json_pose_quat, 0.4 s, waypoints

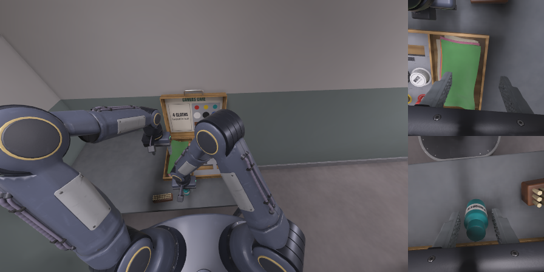R 317 78 44, 0 0 -100, -1 100 0, 46. L 436 181 233, 1 0 -100, 0 100 0, 69. Base. Head -3 49. Camera 51 -3 780, 66 -3 -75, -5 -100 0
{"right": {"position": [0.317, 0.078, 0.044], "rotation": [0.000, 0.005, -1.000, 0.001], "gripper": 0.046}, "left": {"position": [0.436, 0.181, 0.233], "rotation": [0.003, -0.001, 1.000, 0.002], "gripper": 0.069}, "base": [0.000, 0.000, 0.000], "head": [-0.049, 0.851]}

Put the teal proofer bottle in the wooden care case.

{"right": {"position": [0.317, 0.078, 0.043], "rotation": [0.001, 0.005, -1.000, 0.001], "gripper": 0.038}, "head": [-0.047, 0.851]}
